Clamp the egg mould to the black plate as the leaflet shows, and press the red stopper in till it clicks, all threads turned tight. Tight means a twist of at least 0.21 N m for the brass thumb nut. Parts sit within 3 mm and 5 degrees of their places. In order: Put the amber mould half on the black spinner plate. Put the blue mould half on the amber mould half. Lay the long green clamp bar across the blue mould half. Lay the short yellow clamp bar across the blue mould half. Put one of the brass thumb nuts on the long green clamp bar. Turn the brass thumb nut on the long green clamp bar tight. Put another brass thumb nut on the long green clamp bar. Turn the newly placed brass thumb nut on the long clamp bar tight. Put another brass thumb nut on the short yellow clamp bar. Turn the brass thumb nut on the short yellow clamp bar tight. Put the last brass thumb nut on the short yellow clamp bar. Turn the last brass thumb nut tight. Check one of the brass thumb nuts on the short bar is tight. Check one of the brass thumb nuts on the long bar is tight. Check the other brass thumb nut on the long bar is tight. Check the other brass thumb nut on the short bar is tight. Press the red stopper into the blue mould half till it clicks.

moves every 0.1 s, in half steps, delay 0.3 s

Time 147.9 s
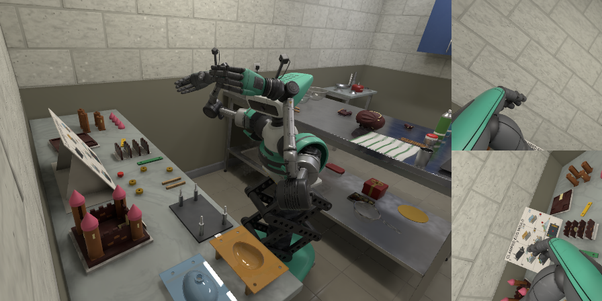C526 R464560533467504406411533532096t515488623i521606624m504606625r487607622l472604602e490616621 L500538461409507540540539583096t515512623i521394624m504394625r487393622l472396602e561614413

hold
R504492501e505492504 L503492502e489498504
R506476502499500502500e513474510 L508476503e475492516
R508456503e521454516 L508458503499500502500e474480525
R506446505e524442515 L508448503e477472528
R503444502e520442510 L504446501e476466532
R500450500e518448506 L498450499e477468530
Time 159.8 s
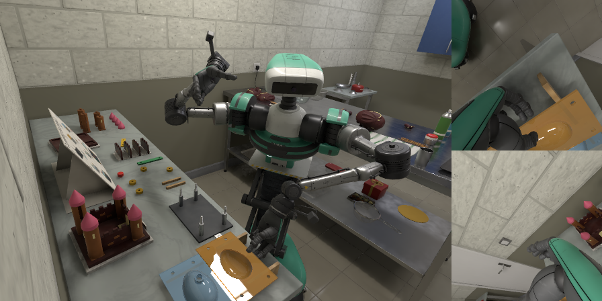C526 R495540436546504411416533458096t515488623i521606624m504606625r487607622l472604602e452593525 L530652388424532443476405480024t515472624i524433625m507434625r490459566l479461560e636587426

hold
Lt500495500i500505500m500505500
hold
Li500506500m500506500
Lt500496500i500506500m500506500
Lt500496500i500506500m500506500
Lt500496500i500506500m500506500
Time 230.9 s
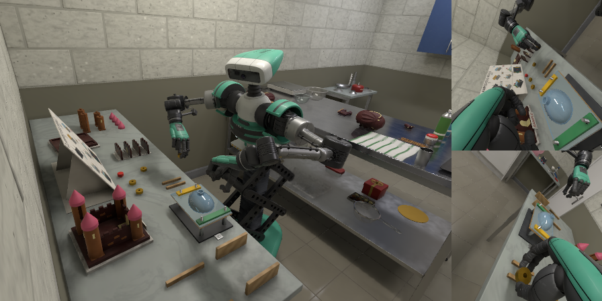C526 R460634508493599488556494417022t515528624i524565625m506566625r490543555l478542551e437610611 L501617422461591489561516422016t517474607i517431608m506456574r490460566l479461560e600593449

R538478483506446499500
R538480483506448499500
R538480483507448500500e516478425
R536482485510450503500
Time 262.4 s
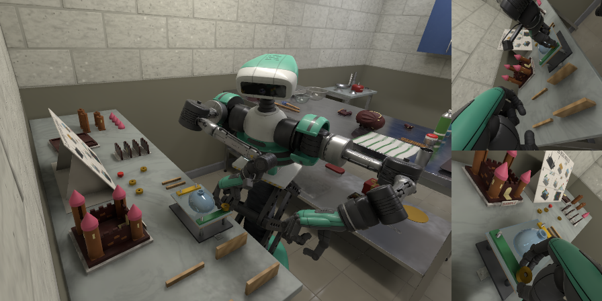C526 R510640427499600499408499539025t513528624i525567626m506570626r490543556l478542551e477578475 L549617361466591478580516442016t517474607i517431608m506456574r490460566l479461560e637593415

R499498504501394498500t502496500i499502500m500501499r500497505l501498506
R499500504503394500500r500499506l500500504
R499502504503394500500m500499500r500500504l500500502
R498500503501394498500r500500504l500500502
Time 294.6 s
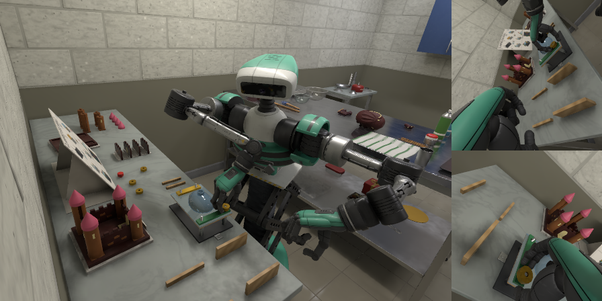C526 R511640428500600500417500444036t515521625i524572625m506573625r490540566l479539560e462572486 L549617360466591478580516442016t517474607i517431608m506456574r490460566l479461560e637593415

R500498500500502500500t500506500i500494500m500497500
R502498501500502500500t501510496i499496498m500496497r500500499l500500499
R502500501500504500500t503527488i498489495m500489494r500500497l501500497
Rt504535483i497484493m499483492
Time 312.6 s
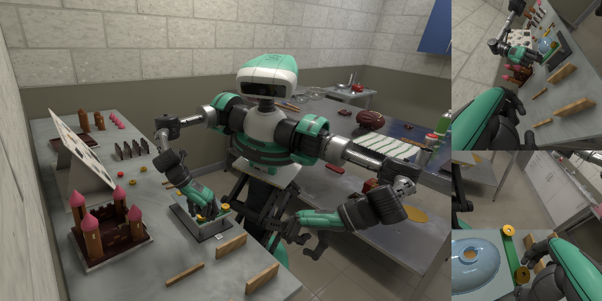C526 R490639413501600500600500495036t515521624i524572625m506572625r490540566l479539559e451598491 L549617361466591478580516443016t517474607i517431608m506456574r490460566l479461560e637593415

R500498500499426504500e588468456
R498496499499456504500
R498496499500484503500
hold
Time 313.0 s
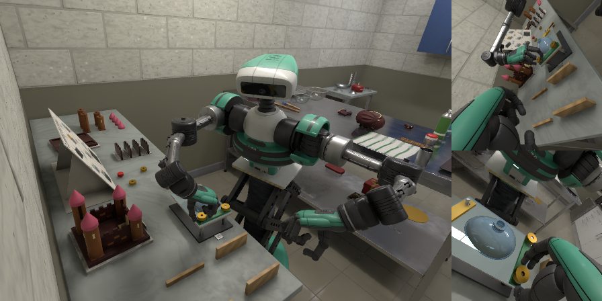C526 R490640413502600500580498560036t515521624i524572625m506572625r490540566l479539559e470594476 L549617360466591478580516443016t517474607i517431608m506456574r490460566l479461560e637594414

R497500500
Rt500503500i500497500m500498500
R499500502499504502500t500509500i500492500m500492500
R499500502499506502500t500512500i500488500m500488500
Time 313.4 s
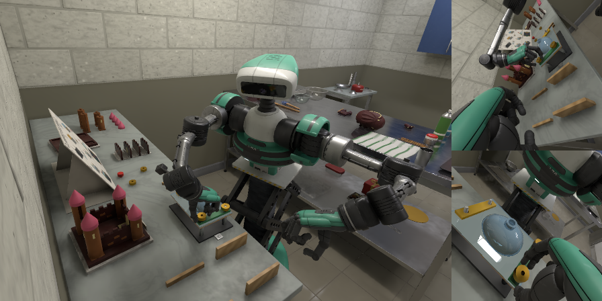C526 R490639412501600500566499575036t515521624i524572625m506572625r490540566l479539559e478592472 L549617361466591478580516442016t517474607i517431608m506456574r490460566l479461560e637593415

R496498502500506500500t500509500i500499500m500491500
R494500501500508500500t500502499i499498499m500500499l500501500
R494502501500514500500t501509497i498495498m499498497r500500497l501501498
R496502502500526500500t502514495i498491497m499494496
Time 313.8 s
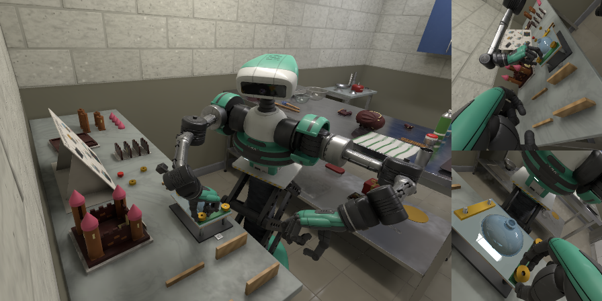C526 R490639413500600500567500574024t515528625i524568626m507567626r490540566l479539559e477592473 L549617361466591478580516442016t517474607i517431608m506456574r490460566l479461560e637593415

R495502504500560500500r500500497l501500497e427496541
R495502504500594500500t503515495i499489497m500490497r500500497
R496502505498610499500r500500497l500500498e387494585
R498502503498614499500r500500497l500500498
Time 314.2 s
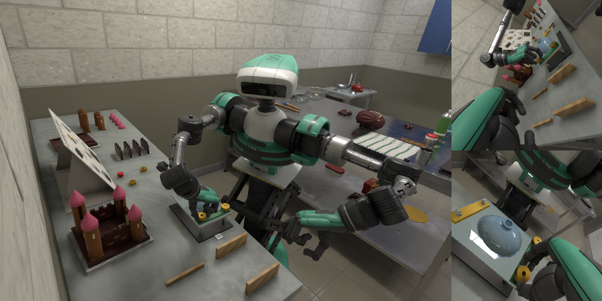C526 R490639413500600500575500566023t514530624i524568626m506567625r490540564l479539558e472592475 L549617360466591478580517442016t517474607i517431608m506456574r490460566l479461560e637593415

R498502503498614499500r500500497l500501498e416478592
R498502503498612499500
R499502504498604499500m500492498r500501497l500501498
R500502503500598500500e483428552
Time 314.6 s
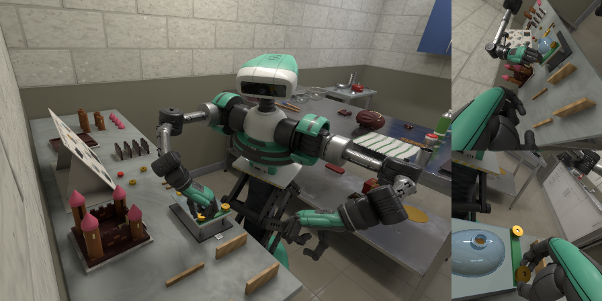C526 R489639413500600500600500497022t514530624i524567625m506566625r490540561l479539555e451590491 L549617361466591478580517442016t517474607i517431608m506456574r490460566l479461560e637593415

R499502502500590500500
R498502503497580500500m500492497r499501499l500501499e522406521
R498504503499574502500
R497502500500572500500
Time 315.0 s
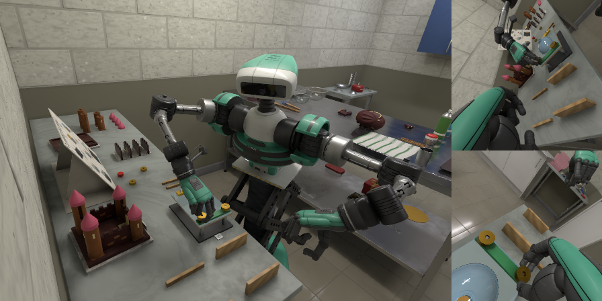C526 R490639413500600501569500428022t514530624i524567625m506566625r490541557l479541552e442580506 L549617361466591478580516442016t517474607i517431608m506456574r490460566l479461560e637594415

R497502500500572500500t503516496r500502499e544444485
R499502502500572503500e524482481
R500502500500580503500e521500468
R500502497499596502500
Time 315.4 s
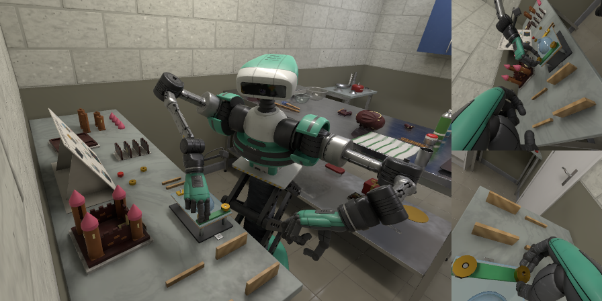C526 R490639414501600500519500402022t515529624i524567625m506565625r490542557l478542552e449561508 L550617361466591478580516443016t517474607i517431608m506456574r490460566l479461560e637594414

R500502497499608502500e547508438
R501502496499612502500e544534428
R501502496500612503500i498492498m500495498l500500499
R499500494500612503500
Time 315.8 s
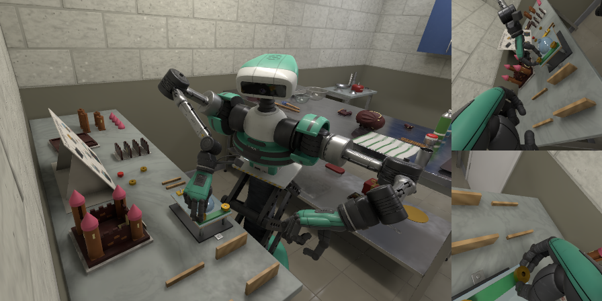C526 R490639414501600500460500409022t515529624i524566625m506565625r490543556l478542551e456558502 L549617361466591478580516442016t517474607i517431608m506456574r490460566l479461560e637593415

R502500494499612502500e560552430
R503498492499612502500t506518495i499494499e539590434 Le500494500
R502498494500612500500t507519494m499494498e539606442
R499502494500612500500m499492497e556568455
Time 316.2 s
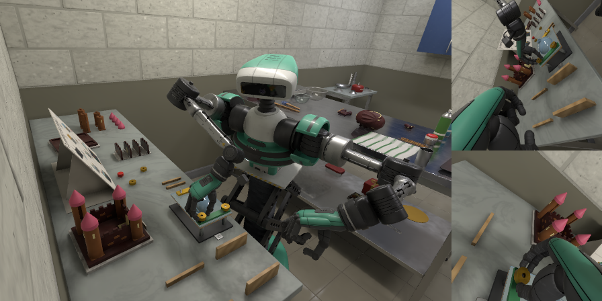C526 R491639413500600500405500468022t513527625i524565625m506564625r490543556l478542551e467564487 L549617361466591478580516442016t517474607i517431608m506456574r490460566l479461560e637594414

R498500496500592500500t508517495i499492498m500491497e562514471
R500498497500548500500
hold
R498500496500502497500
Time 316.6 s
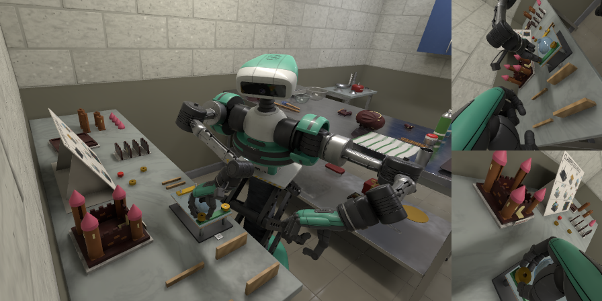C526 R491639413500600500413500549022t512529624i524566626m505567625r490543556l478542551e476580475 L549617361466591478580516442016t517474607i517431608m506456574r490460566l479461560e637593415

hold
hold
R500500497500496500500t504509498i499495499m500495498
R500500497500494500500t500501500i500499500m500499500
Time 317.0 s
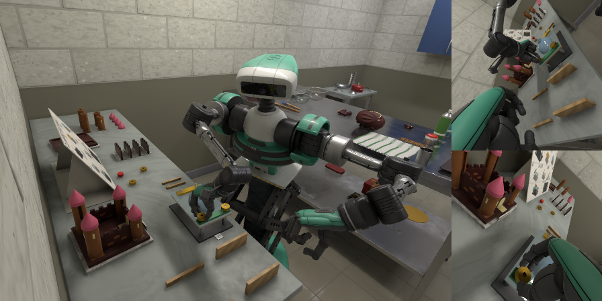C526 R491639413500600500425500566022t514530624i524566626m506567626r490543556l478542551e481580473 L549617361466591478580516442016t517474607i517431608m506456574r490460566l479461560e637593415

R498500496500488497500t500499500i500501500m500501500
R500500497500478497500t500499500i500502500m500502500e480504507
R500502500502446497500t501498500i500502500m500502500e459514512
R502502501504414498500t500498500i500503500m500502500e438510526
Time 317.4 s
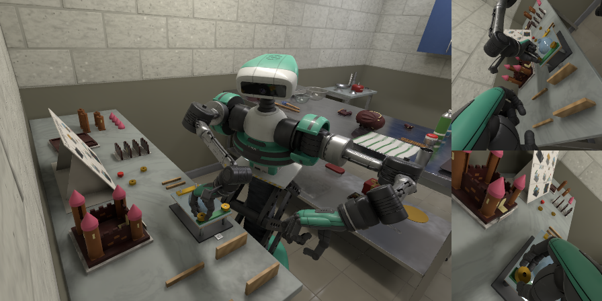C526 R491639413499600500424499564023t514529624i524567626m506567626r490543556l478542551e481580473 L549617361466591478580516442016t517474607i517431608m506456574r490460566l479461560e637593415

R500498503501400498500t501494500i500505500m500504500r500499502l500499501
R499498504500398500500t501494500m500503500r500498506l501498505e438460546
R499500504501398498500t501496500i500502499m500501499r500499504l501499504
R501502506501398498500r500498506l500500504
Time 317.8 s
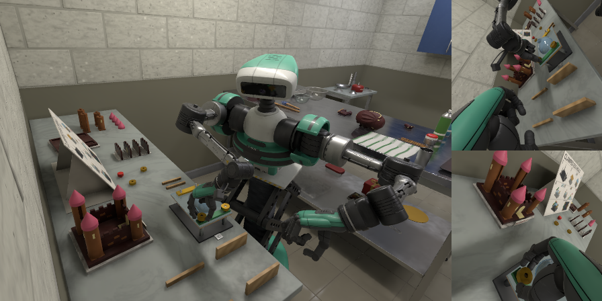C526 R491640412500600501405500531028t514527624i524569626m506570626r490543556l478542551e472581476 L549617360466591478580517442016t517474607i517431608m506456574r490460566l479461560e637593415

R499500504501398498500r500499505l500499504
R498500503501398498500l501499504
R499500502501398498500
R500502503501400498500r500500501l501500502e445516566
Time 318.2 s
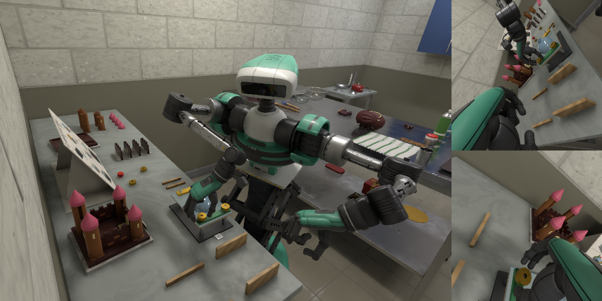C526 R491640413500600500410500456036t515522624i524573625m506573625r490541561l478540555e458575488 L550617361465591478580517442016t517474607i517431608m506456574r490460566l479461560e637593415

R498502503500402497500l500500501 Le497506500
R498500503501402496500
R497502500502406497500
R497498498500412497500
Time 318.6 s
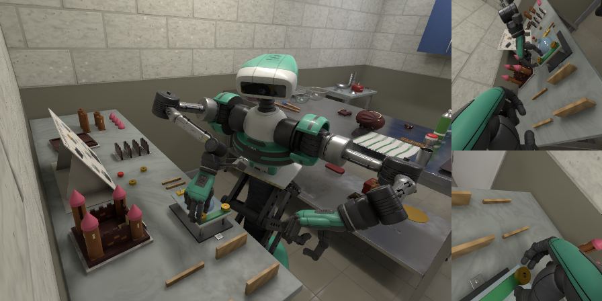C526 R490639414499600501466500406036t515521624i524573625m506573625r490541565l479539559e445578502 L549617361466591478580517442016t517474607i517431608m506456574r490460566l479461560e637593415

R498500499500414497500
R500498497501414498500e503562482
R500500497501410498500
R498502499501404498500
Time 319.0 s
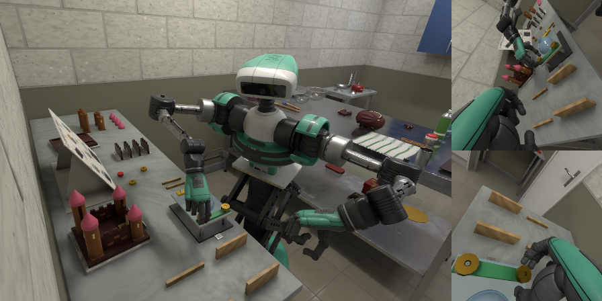C526 R490639414500600500535500406036t515521624i524573625m506573625r490541566l479539560e439585509 L549617361466591478580516442016t517474607i517431608m506456574r490460566l479461560e637594414

R498500499500398500500
R500498497500396500500
R500498497500396500500e571494418
R500498500500396500500
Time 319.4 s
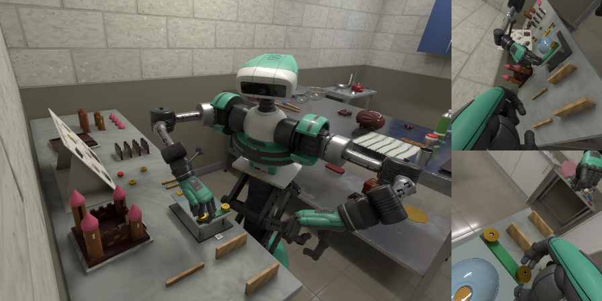C526 R489640414500600501586500448036t515521624i524573625m506573625r490541566l479539560e442596502 L549617361466591478580516442016t517474607i517431608m506456574r490460566l479461560e637594415

R498498499500396500500e597478420
R498498499500398503500e609468424
R498496499500410503500e605468443
R500496500500448503500
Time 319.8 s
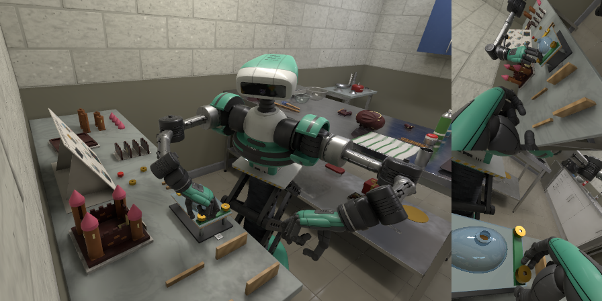C526 R489640413501600500597499523036t515521624i524573625m506573625r490541566l479539560e457597485 L549617361466591478580516442016t517474607i517431608m506456574r490460566l479461560e637594414

hold
R494498501499498504500
R497500500
hold
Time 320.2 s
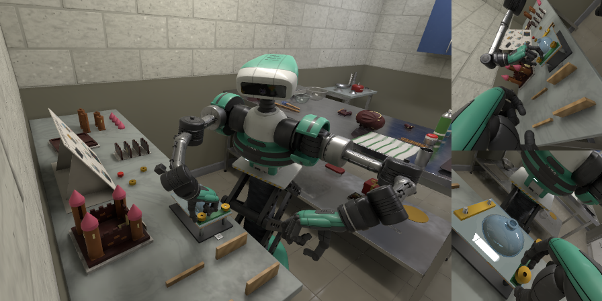C526 R490640413502600500567498574036t515521624i524573625m506573625r490541566l479539560e475593474 L550617360466591478580516442016t517474607i517431608m506456574r490460566l479461560e637594414

Rt500504500i500497500m500497500
R500498500500504500500t500509500i500492500m500491500
R499498502500506500500t500512500i500489500m500489500
R499498502500508500500t500510500i500489500m500501500
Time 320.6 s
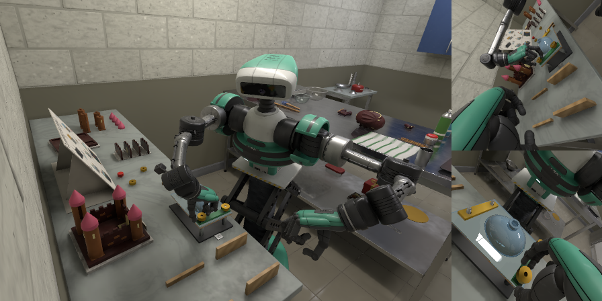C526 R489640413501600500566500575036t515521624i524573625m506573625r490541566l479539560e475592473 L549617361466591478580516442016t517474607i517431608m506456574r490460566l479461560e637594414

R497498500500510500500t501501499i499501499m500499498
R497500500500516500500t502507497i498499498m500495497r500500498l500500498
R498502499500532500500t502511496i498497498m500492497r500500497l501500497
R497500500499566502500t502509497m500494498e428500539
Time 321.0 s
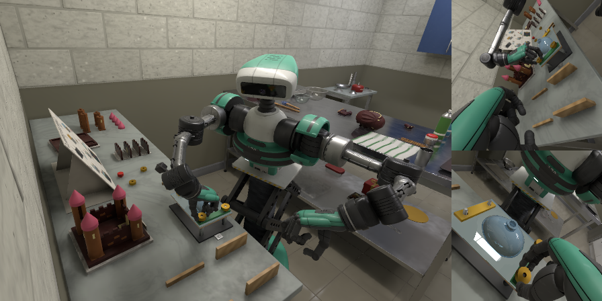C526 R490639413501600500569500573023t514529625i525566626m506568626r490541566l479539560e474592474 L549617361466591478580516442016t517474607i517431608m506456574r490460566l479461560e637594414

R499500502499596502500t501509497i499494499m500493498r500500497l501501497
R498500503498610499500t501510497i499493498m500492498r500500497e393498583
R499502502498612499500t501512497i499492498l500500498
R499502502498614499500i499493498r500500497l500500498e421478593
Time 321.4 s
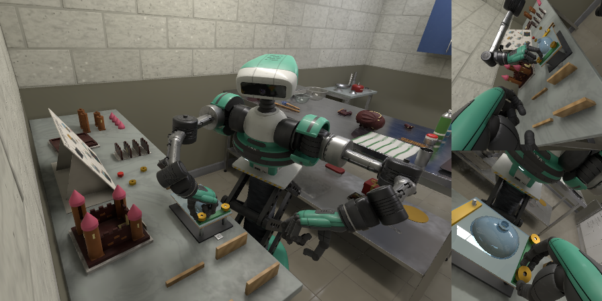C526 R489639413500600500586500551023t515531624i524568625m506569625r490540563l479539557e465593479 L550617360465591478580517442016t517474607i517431608m506456574r490460566l479461560e637594414

R499502502498612499500l500500498
R499502502498604499500t500512496r500501497l500501498
R498502499498596499500e483430550
R498502499499588502500
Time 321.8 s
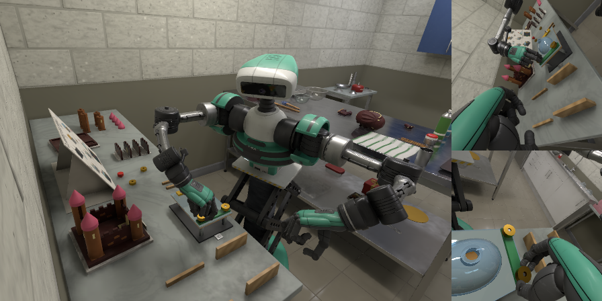C526 R489639414499600500596501472022t516530624i524567625m506568625r490540560l479540554e446591497 L549617361466591478580516442016t517474607i517431608m506456574r490460566l479461560e637594415

R497502500499582502500m500494498r500501498l500501499
R496502499499578502500
R496502499499578502500
R496502499500578500500e522474484
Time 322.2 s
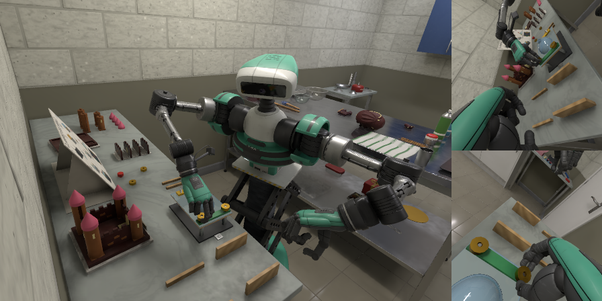C526 R490639414500600500554500416022t516530623i524567625m506567625r490541557l478541552e442577508 L549617361466591478580516442016t517474607i517431608m506456574r490460566l479461560e637594414

R497502498500580500500e510512473
R497502498500592503500
R497502498500606503500
R497500498500612503500t498513496m500495499r499501500
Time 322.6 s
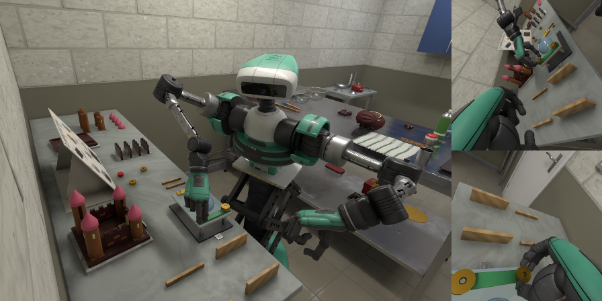C526 R491639414501600500499500400022t516530623i524567625m506567625r490542556l478541551e447565507 L550617361465591478580517442016t517474607i517431608m506456574r490460566l479461560e637594414

R497500498500612503500e574496428
R495500496500612503500
R497498498500614503500i499496499
R500498497500614503500t501516496e557560433
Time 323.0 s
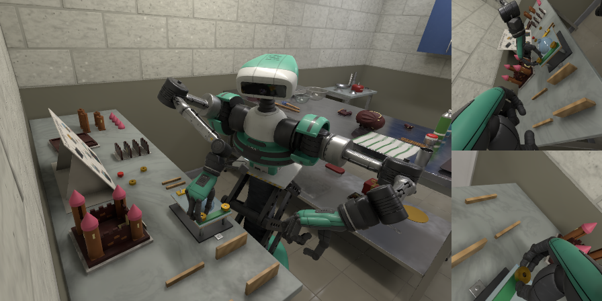C526 R491639414501600500432501427022t516529624i524566624m506566624r490542556l478541551e456565496 L550617361466591478580516442016t517474607i517431608m506456574r490460566l479461560e637594414

R501498496500612500500e543596440
R500500497500612500500t504515496i500497499
R497500500502604501500e566528465
R500498500502566501500
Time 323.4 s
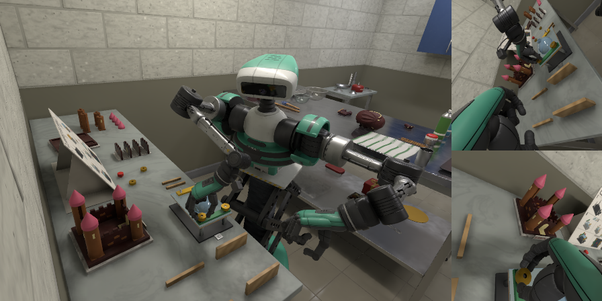C526 R491639413500600499400500501023t512528623i523565624m506567625r490543556l478541551e470571481 L550617361466591478580516442016t517474607i517431608m506456574r490460566l479461560e637594414

hold
Rt506515496i499494499m499490497
hold
Rt504511497i499495499m500492497
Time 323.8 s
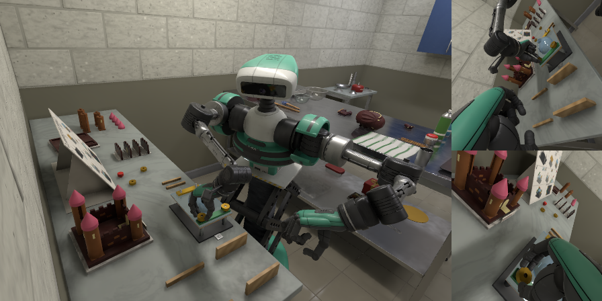C526 R491640413499600500424499565022t511530623i524566624m506569625r490543556l478541551e480581473 L550617361466591478580516442016t517474607i517431608m506456574r490460566l479461560e637594415

R500500500501498498500t501504499i500499499m501498499
R500500500501494498500t499500500i500501500m501501500
R502500501501488498500t499499500i500502500m500502500
R502500501501478498500t499499500i500502500m500503500e485498506
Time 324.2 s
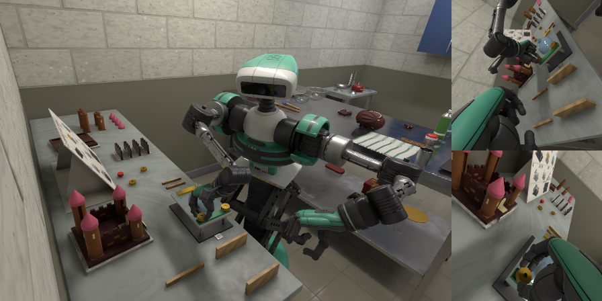C526 R491640413499600500425500566022t513530623i524565625m505568625r490543556l478541551e481581473 L549617361466591478580516442016t517474607i517431608m506456574r490460566l479461560e637594415

R503502502502446497500t499498500i500503500m500503500e458508516
R502502504502414497500t499497500i500503500m500504500e434508528
R500500503501400498500t500496500i500501500m500502500r500500501l500500501
R498498503500400500500t502496500i500501500r500499502e438462546
